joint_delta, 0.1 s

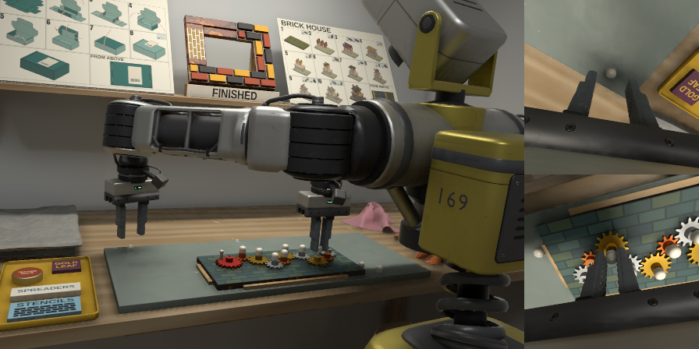R joints 84 20 -95 110 -98 85 -87, 350 -18 75, 0 0 -100, 3 100 0, 14. L joints 86 43 -99 59 94 -79 33, 557 357 65, 0 0 -100, -31 95 0, 38. Torso joints 391. Base. Camera -444 549 404, 87 -45 -18, -44 -89 9

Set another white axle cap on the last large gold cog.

R498500498498498498498486 L500500500502500500507500 B500500500
